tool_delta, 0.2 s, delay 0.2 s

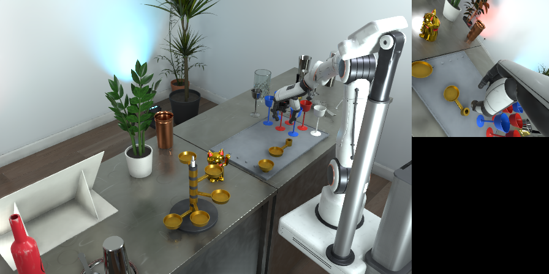R 365 938 1680, 5 99 13, -91 0 41, 25, tips 21 34 177, 22 99 179, 9 61 105, -14 57 94, -31 55 84. Base. Camera 1115, 0 53 85, 100 0 0

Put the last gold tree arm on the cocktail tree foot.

R458479582497494481499t500499500i500499500m500500500r500501500l501500500 B500500500
